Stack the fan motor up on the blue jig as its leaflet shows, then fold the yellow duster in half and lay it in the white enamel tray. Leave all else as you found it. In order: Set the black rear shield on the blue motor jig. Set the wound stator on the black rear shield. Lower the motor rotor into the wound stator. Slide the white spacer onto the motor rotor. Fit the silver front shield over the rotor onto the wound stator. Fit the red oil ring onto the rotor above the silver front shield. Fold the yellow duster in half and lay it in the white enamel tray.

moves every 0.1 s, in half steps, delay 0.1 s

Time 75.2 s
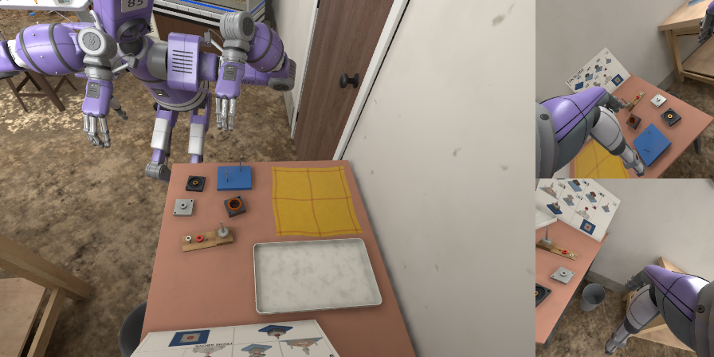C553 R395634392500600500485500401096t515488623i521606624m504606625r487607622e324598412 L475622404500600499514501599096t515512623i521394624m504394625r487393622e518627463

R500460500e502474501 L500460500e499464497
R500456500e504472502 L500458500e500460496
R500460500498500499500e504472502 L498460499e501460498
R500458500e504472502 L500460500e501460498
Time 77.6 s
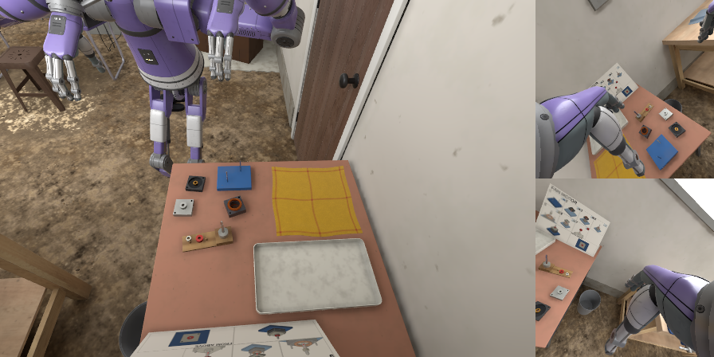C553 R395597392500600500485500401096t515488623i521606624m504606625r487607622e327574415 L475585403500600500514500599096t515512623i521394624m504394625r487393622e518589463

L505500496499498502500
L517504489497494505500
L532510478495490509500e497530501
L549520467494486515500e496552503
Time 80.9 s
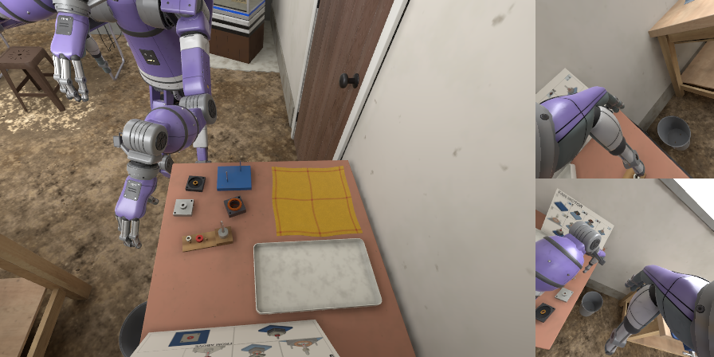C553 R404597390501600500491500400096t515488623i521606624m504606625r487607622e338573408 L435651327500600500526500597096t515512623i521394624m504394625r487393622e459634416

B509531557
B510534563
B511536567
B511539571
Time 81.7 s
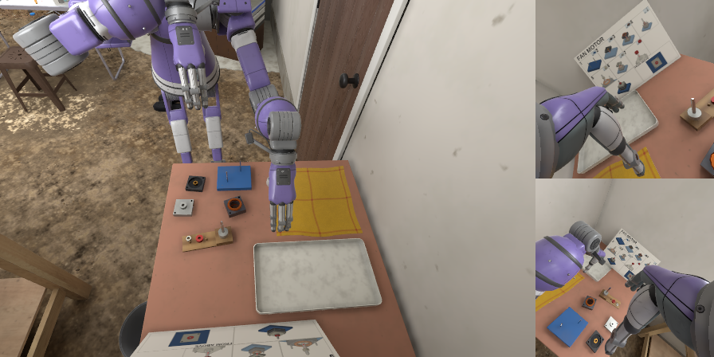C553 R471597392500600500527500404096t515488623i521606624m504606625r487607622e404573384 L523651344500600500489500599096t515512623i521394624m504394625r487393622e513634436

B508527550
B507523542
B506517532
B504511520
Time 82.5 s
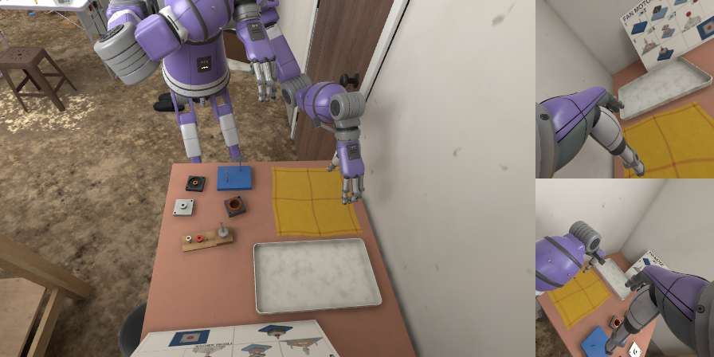C553 R499597401500600500542500409096t515488623i521606624m504606625r487607622e430573382 L557651362500600500473500596096t515512623i521394624m504394625r487393622e531634449

hold
hold
hold
hold
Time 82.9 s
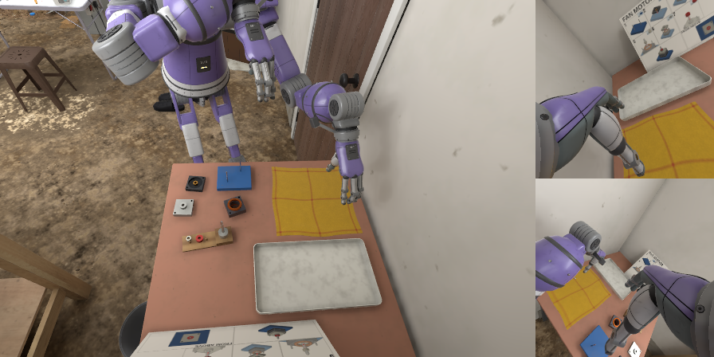C553 R499597401500600500542500409096t515488623i521606624m504606625r487607622e430573382 L558651362500600500473500596096t515512623i521394624m504394625r487393622e531634449

R488518496500504500500t500505501i500495501m500494500r500495500e484496496
R475538491500506500500t500511501i500489501m500489500r500489500e466494491
R459560487500510500500t500508501i500493501m500489500r500489500e446488487
R448576483500514500500t500506500i500495500m500495500r500495500e437486487
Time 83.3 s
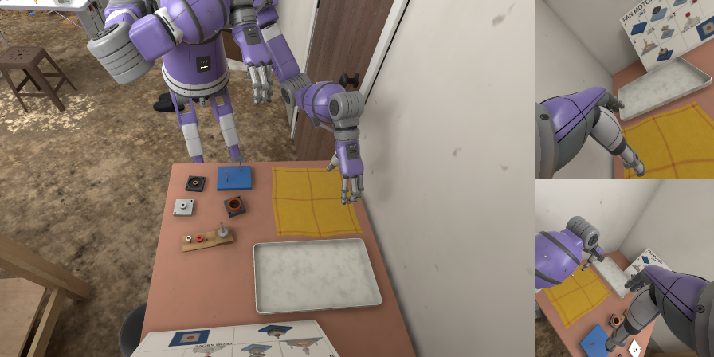C553 R496602399500600500540500408087t515495624i521597626m504599625r488599622e424572380 L558651362500600500473500596096t515512623i521394624m504394625r487393622e531634449

R441584482500516500500t500504500r500497500e434476492
R440590481500516500500t500512501i500493501m500498500e439482495
R438590481500516500500t500502500i500499500m500499500e445504493
R436596480502516501500t500498500
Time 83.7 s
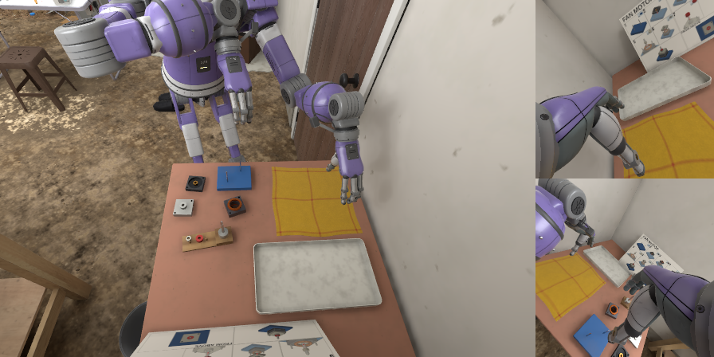C553 R484620396501600499529499404075t515504625i521593626m504595625r488594622e411570379 L558651362500600500473500596096t515512623i521394624m504394625r487393622e531634449

R438592481500516500500
R440594481500516500500
R440592481499516502500e457554495
R437596482499518502500e456550497
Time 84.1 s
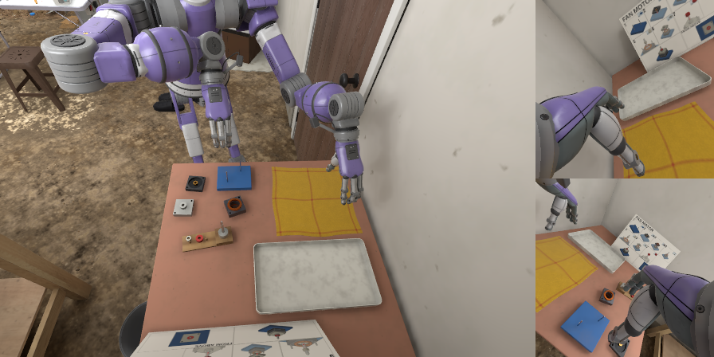C553 R471640392501600500518500402079t515500625i521594626m504594625r488594622e401582377 L558651362500600500473500596096t515512623i521394624m504394625r487393622e531634449

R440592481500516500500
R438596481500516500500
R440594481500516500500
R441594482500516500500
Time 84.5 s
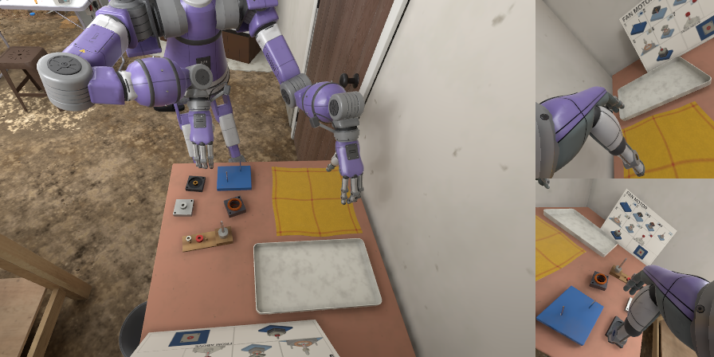C553 R458659388500600500507500400080t515500625i521594626m504594625r488594622e391593378 L558651362500600500473500596096t515512623i521394624m504394625r487393622e531634449

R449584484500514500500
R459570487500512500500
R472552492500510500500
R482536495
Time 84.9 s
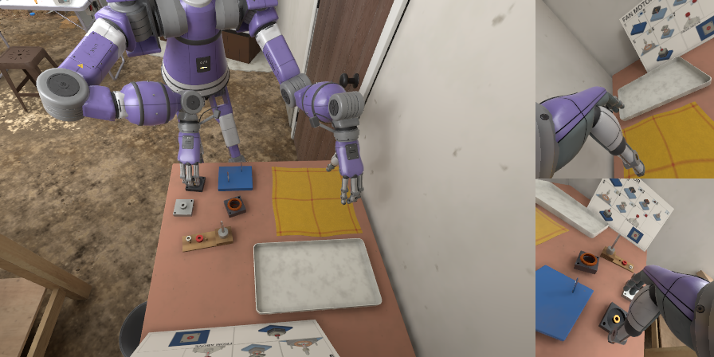C553 R448675385500600500497500400080t515500625i521594626m504594625r488594622e384602381 L558651362500600500473500596096t515512623i521394624m504394625r487393622e531634449

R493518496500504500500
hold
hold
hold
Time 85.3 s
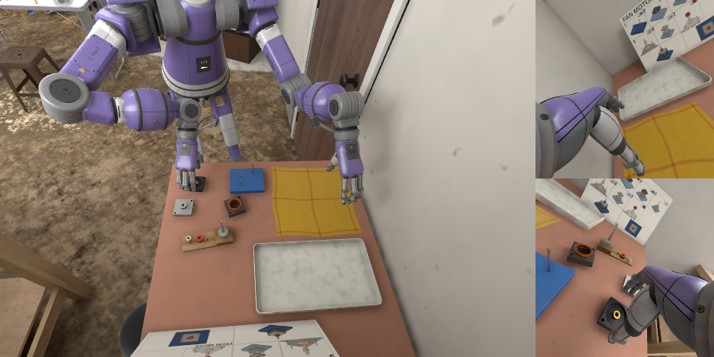C553 R447679384500600500495500400080t515500625i521594626m504594625r488594622e384603381 L558651362500600500473500596096t515512623i521394624m504394625r487393622e531634449

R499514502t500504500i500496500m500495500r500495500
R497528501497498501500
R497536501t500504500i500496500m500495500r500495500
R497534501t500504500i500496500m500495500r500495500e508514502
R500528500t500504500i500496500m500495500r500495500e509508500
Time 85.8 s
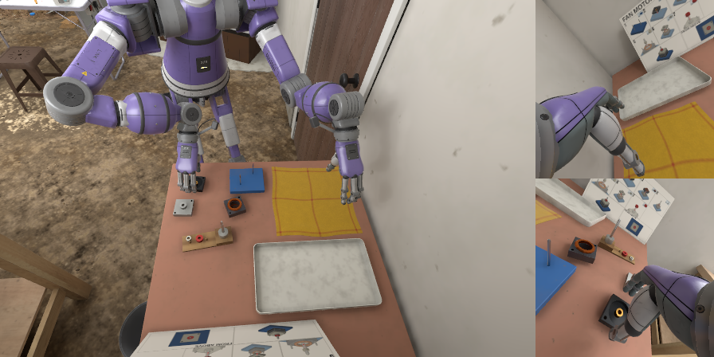C553 R446684384500600499496499400071t515504625i521590626m504589625r488589622e385607382 L558651362500600500473500596096t515512623i521394624m504394625r487393622e531634449

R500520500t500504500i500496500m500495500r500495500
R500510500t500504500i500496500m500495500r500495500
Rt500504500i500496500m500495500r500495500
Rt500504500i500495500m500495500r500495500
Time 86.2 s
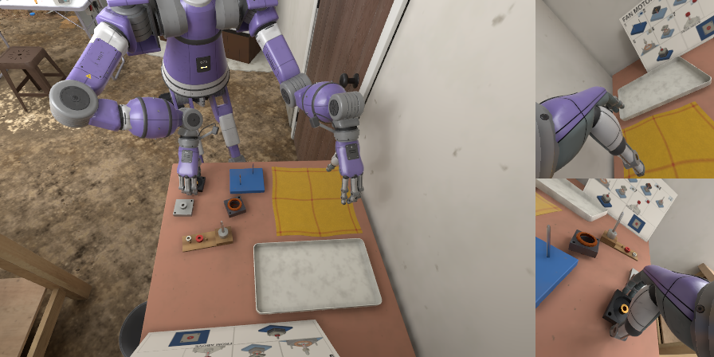C553 R446688384500600499496499400061t515508625i521585626m504583625r488583622e386607382 L558651362500600500473500596096t515512623i521394624m504394625r487393622e531634449

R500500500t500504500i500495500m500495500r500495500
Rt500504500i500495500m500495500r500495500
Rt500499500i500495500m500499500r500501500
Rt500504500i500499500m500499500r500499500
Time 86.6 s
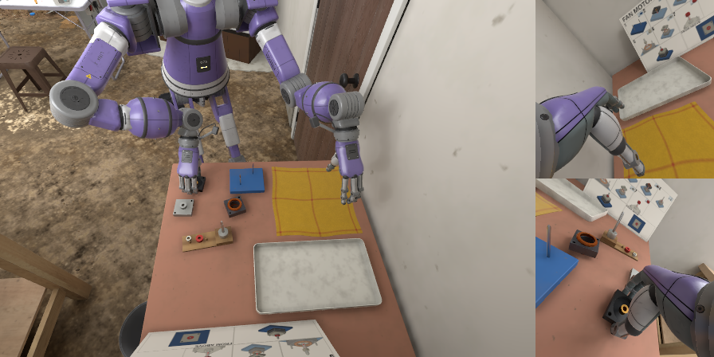C553 R446688384500600499496499400054t515510625i521580626m504578626r488578622e386607382 L558651362500600500473500596096t515512623i521394624m504394625r487393622e531634449

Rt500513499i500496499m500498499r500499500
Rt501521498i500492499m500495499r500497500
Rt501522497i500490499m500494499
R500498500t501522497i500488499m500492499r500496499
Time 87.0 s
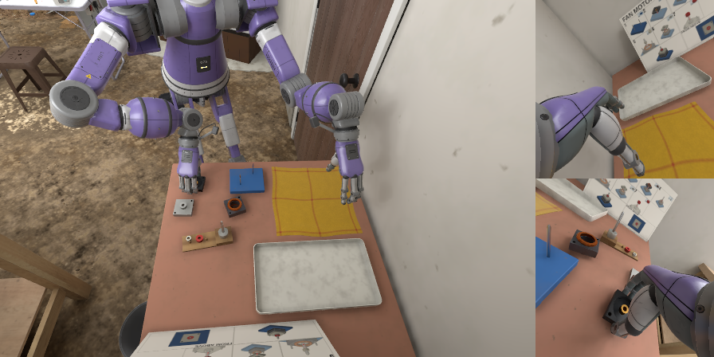C553 R446688384500600499496499400052t516512625i521580625m504578625r487579622e386607382 L558651362500600500473500596096t515512623i521394624m504394625r487393622e531634449

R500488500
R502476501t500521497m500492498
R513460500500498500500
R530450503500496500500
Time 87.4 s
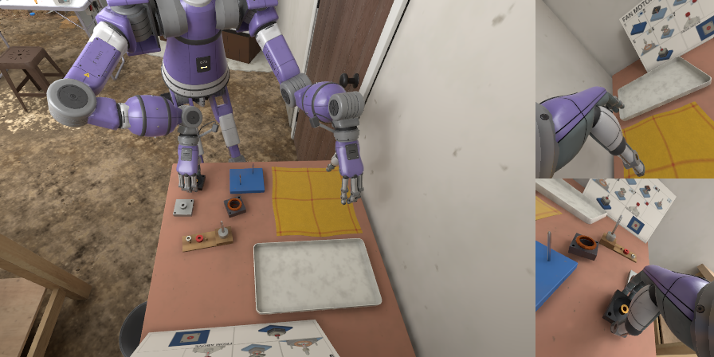C553 R447683384500600499496499400051t516512625i521579626m504577625r487578621e385606381 L558651362500600500473500596096t515512623i521394624m504394625r487393622e531634449

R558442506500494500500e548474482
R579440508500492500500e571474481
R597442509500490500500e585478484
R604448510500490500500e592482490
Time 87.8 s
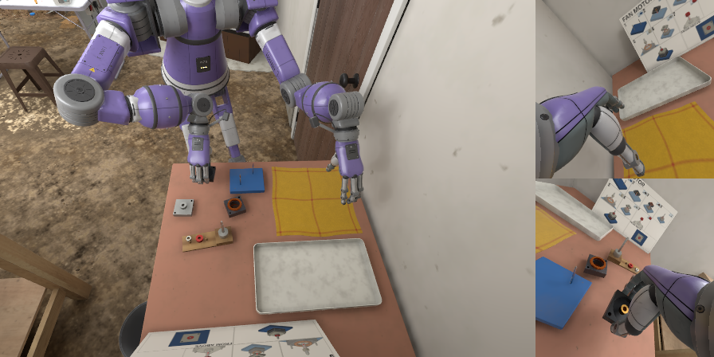C553 R462671386500600499501499400051t516512625i521579626m504577625r487578621e398601378 L558651362500600500473500596096t515512623i521394624m504394625r487393622e531634449

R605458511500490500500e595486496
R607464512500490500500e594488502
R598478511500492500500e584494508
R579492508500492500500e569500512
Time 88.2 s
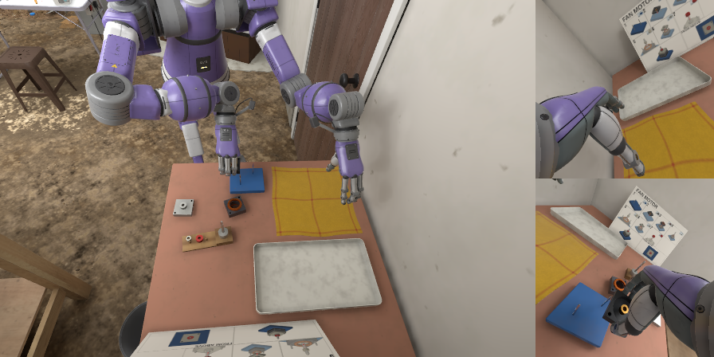C553 R483664388500600499508499400051t516512625i521579626m504577625r487578621e417599379 L558651362500600500473500596096t515512623i521394624m504394625r487393622e531634449

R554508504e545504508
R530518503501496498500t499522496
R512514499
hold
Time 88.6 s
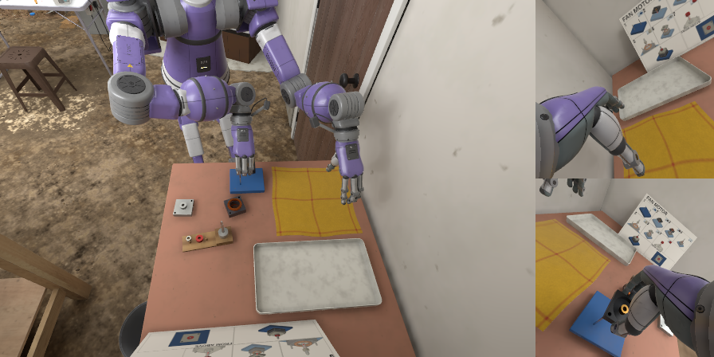C553 R491667389500600500511500401051t515512625i521579626m504577625r487578621e424600380 L558651362500600500473500596096t515512623i521394624m504394625r487393622e531634449

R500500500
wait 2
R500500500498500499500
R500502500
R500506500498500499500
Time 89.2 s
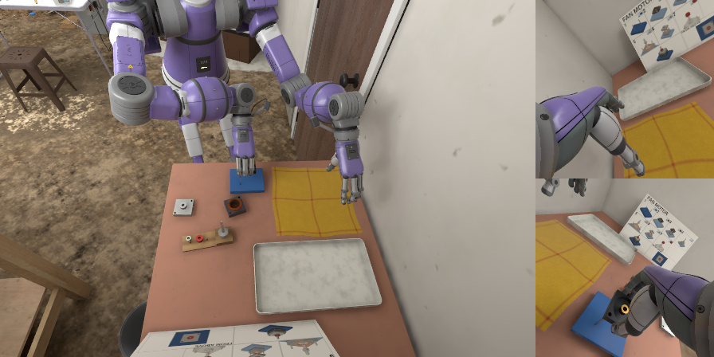C553 R491667389500600499511499401051t515512624i521579626m504577625r487578621e424600380 L558651362500600500473500596096t515512623i521394624m504394625r487393622e531634449

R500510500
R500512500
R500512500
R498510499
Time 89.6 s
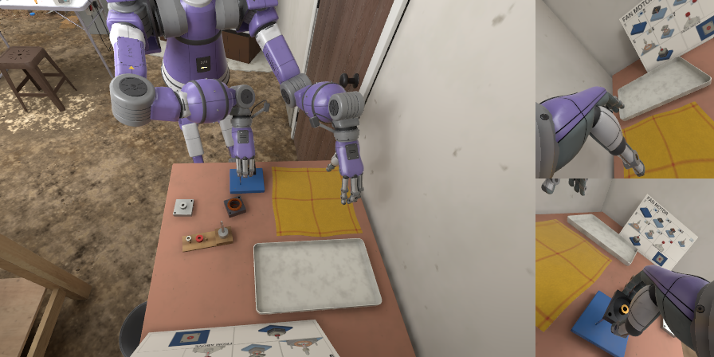C553 R491669389501600498511498401051t515512624i521579626m504577625r487578621e424602381 L558651362500600500473500596096t515512623i521394624m504394625r487393622e531634449

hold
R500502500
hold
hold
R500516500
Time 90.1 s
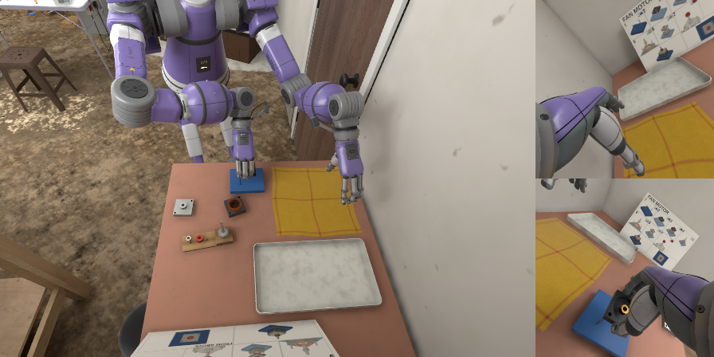C553 R491670389501600498511498401051t515512624i521579626m504577625r487578621e424602381 L558651362500600500473500596096t515512623i521394624m504394625r487393622e531634449

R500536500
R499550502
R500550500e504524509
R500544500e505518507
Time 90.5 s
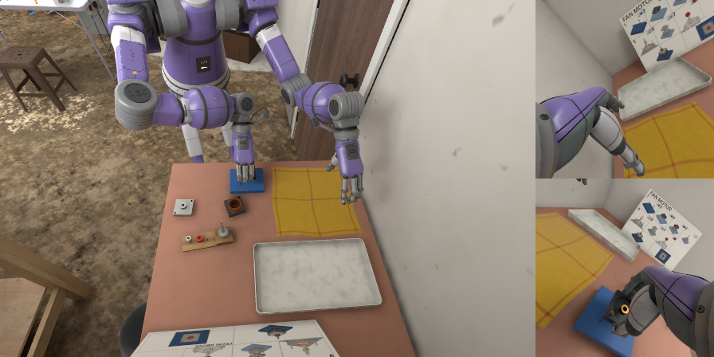C553 R491677389501600498511498401051t515512624i521579626m504577625r487578621e424607382 L558651362500600500473500596096t515512623i521394624m504394625r487393622e531634449

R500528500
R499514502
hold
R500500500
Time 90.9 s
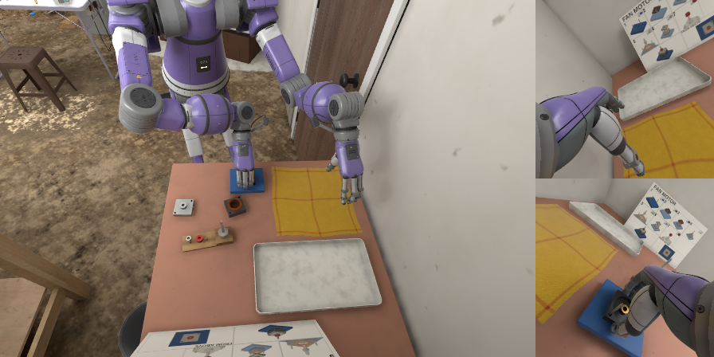C553 R491683389501600498511498401051t515512624i521579626m504577625r487578621e425609383 L558651362500600500473500596096t515512623i521394624m504394625r487393622e531634449

hold
Rt499516498i499491499m501495499r500498500
R500500500t500506500i500497500m500498500r500499500
R500502500t500499500i500501500m500501500r500501500
Rt500499500i500501500m500501500r500501500
Rt500499500i500502500m500502500r500502500
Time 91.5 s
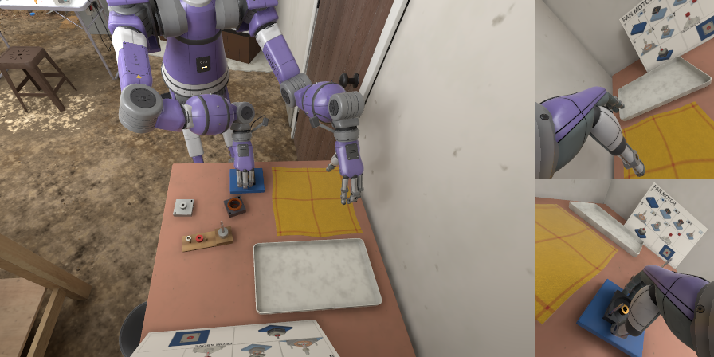C553 R491683389501600498511498401055t515510624i521581626m504579625r487580622e425609383 L558651362500600500473500596096t515512623i521394624m504394625r487393622e531634449

Rt500498500i500502500m500503500r500503500
Rt500495500i500506500m500508500r500506500
Rt500489500i500511500m500512500r500511500
Rt500486500i500511500m500512500r500512500
Rt500487499
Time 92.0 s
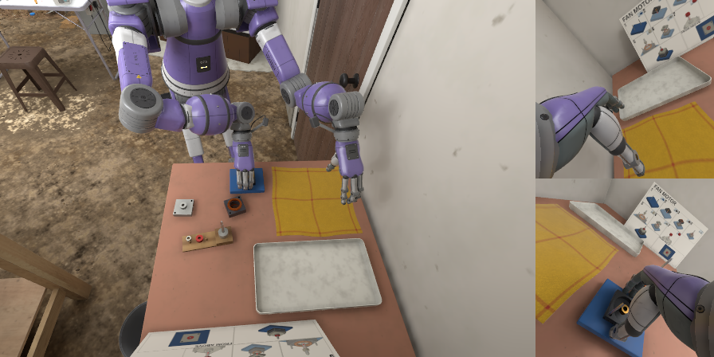C553 R491683389501600499511498401075t515500625i521591626m504590625r487590622e425609383 L558651362500600500473500596096t515512623i521394624m504394625r487393622e531634449

R500496500t500497500m500505500
R500478500m500502500
R500458496t500510501i500497500m500498499
R493444478500494500500t500517502i500492501m500495500
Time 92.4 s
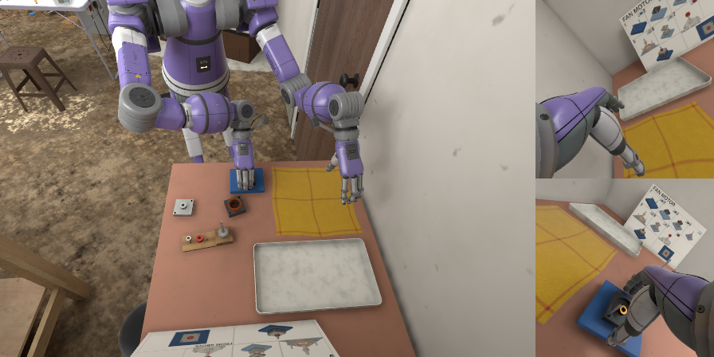C553 R491679389501600498511498401081t515498625i521593626m504594625r487594622e424607382 L558651362500600500473500596096t515512623i521394624m504394625r487393622e531634449

R486438458500486500500t500501500i500501500m501500500e458446477
R478430434500482500500t500496499m500502500e438434476
R475434423502480501500i500505499m500503500e429438480
R474470416502478501500t500497499e427466488
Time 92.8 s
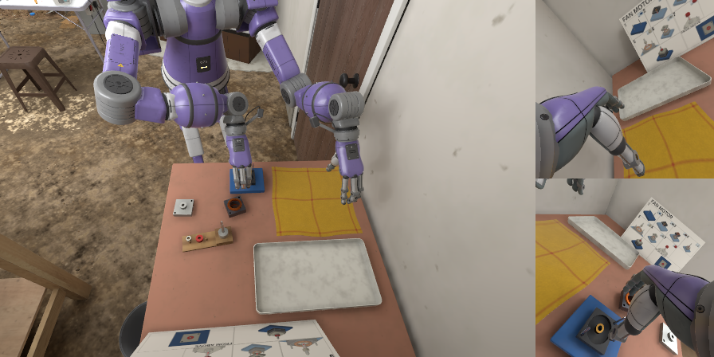C553 R488665377501600499522499403078t515500625i521593626m504594625r487594622e413596378 L558651362500600500473500596096t515512623i521394624m504394625r487393622e531634449

R474514413502478501500e438490494
R478546431502480501500e457510500
R484558453500484500500e476522503
R493554476500488500500
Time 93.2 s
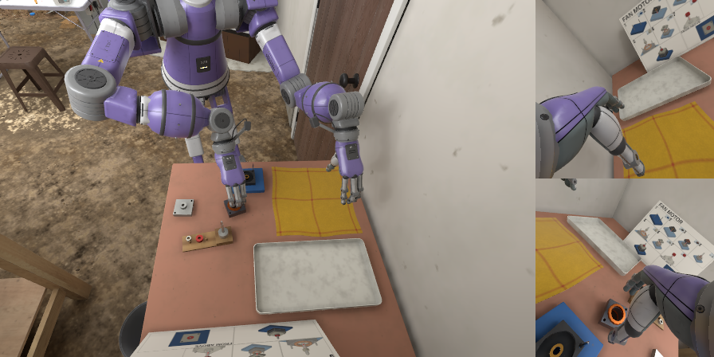C553 R483672363500600500536500407079t515500624i521594625m504594625r487594622e404596377 L558651361500600500473500596096t515512623i521394624m504394625r487393622e531634449

R495542488500492500500
R498520495
hold
hold
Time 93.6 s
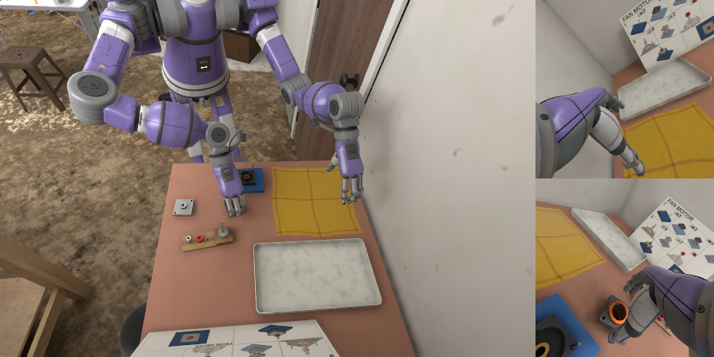C553 R483677361500600500539500408079t515500624i521594625m504594625r487594622e403599378 L558651362500600500473500596096t515512623i521394624m504394625r487393622e531634449

hold
R500512500t500506500i500495500m500495500r500495500
R500526500
R500534500i500495500m500495500r500495500
R500532500t500505500i500495500m500495500r500495500
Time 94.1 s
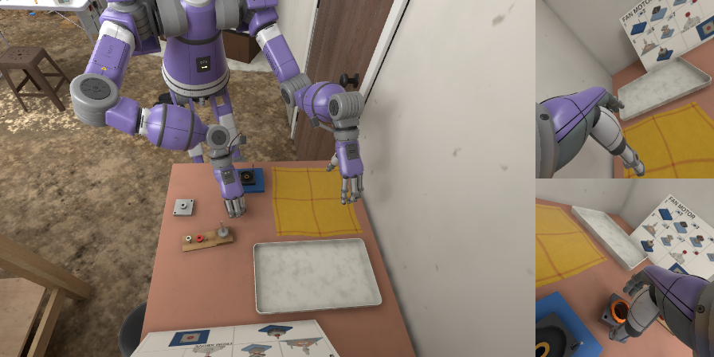C553 R483681361500600500539500408069t515505624i521589625m504589625r487590622e404602378 L558651362500600500473500596096t515512623i521394624m504394625r487393622e531634449

R500526500t500505500i500495500m500495500r500495500
R500520500t500505500i500495500m500495500r500495500
Rt500505500i500495500m500495500r500495500
R500504500t500505500i500495500m500495500r500495500
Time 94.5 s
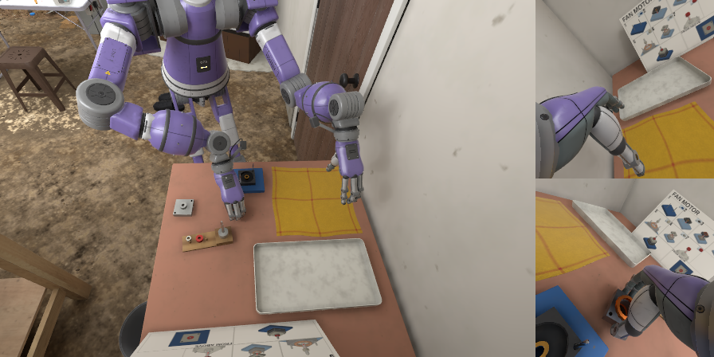C553 R483685361500600500539500408058t515510624i521583625m504583625r487584622e405604379 L558651362500600500473500596096t515512623i521394624m504394625r487393622e531634449

Rt500504500i500495500m500495500r500495500
Rt500499500i500499500m500495500r500495500
Rm500495500r500499500
Rt500505500i500498500m500499500
Rt500515499i500493499m500498499r500499500
Rt501523497i500489499m500496499r500498500
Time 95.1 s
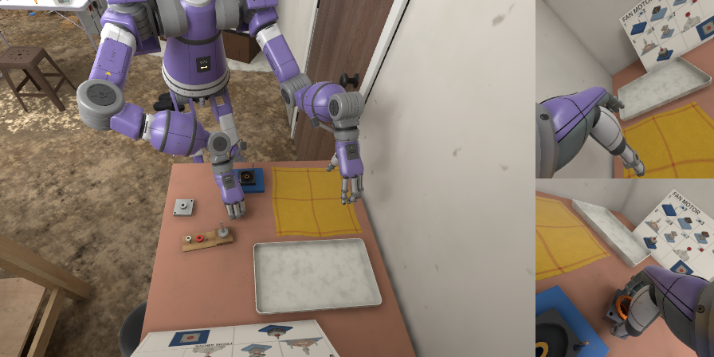C553 R483686361500600500539500408054t515511624i521580625m504579626r487580622e405604379 L558651362500600500473500596096t515512623i521394624m504394625r487393622e531634449

Rt501523496i500488498m500494498r500497500
Rt501523496i500486498m500493498r500496499
R500498500e504492497
R500488500
R501474503
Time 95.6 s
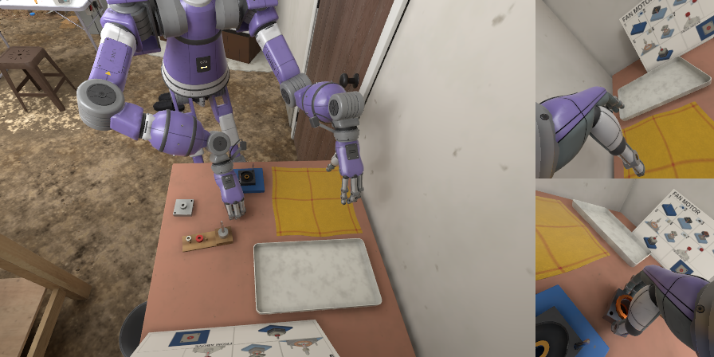C553 R483686361500600500539500408051t516513624i521580625m504578625r487580621e405603378 L558651362500600500473500596096t515512623i521394624m504394625r487393622e531634449

R503454506
R506440514500504500500
R512422536500512500500e512464495
R519416558500518500500e530462495
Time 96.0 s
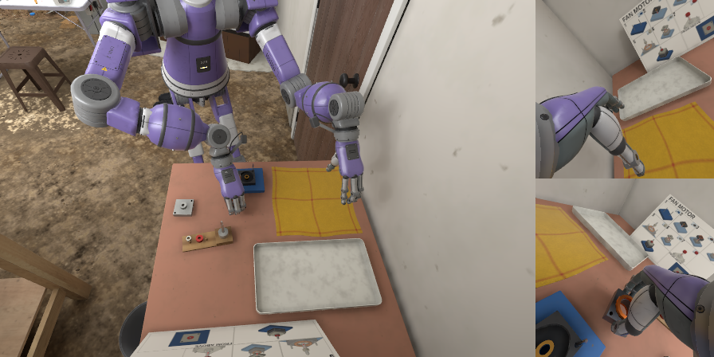C553 R483676363500600500537500407051t516513624i521580625m504578625r487580621e404598378 L558651361500600500473500596096t515512623i521394624m504394625r487393622e531634449

R527422578500524500500e548470499
R527438585500528500500e564486503
R527466585500526500500e572504509
R523494576499524502500e570516513
